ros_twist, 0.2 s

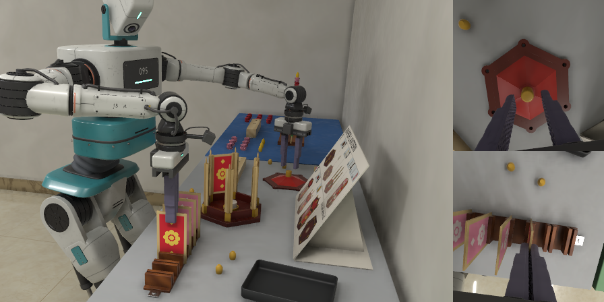R 435 -354 127, 0 0 -100, 19 -98 0, 2. L 563 331 72, 0 0 -100, 96 -27 0, 40. Base. Camera 869 -1168 559, -33 90 -28, 93 36 3

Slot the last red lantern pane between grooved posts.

right_twist: {linear: {x: 0.000, y: 0.001, z: 0.119}, angular: {x: 0.00, y: 0.00, z: 0.00}}
right_gripper: {position: 0.000}
left_twist: {linear: {x: 0.000, y: 0.000, z: 0.000}, angular: {x: 0.00, y: 0.00, z: 0.00}}
left_gripper: {position: 0.040}
cmd_vel: {linear: {x: 0.000, y: 0.000}, angular: {z: 0.00}}
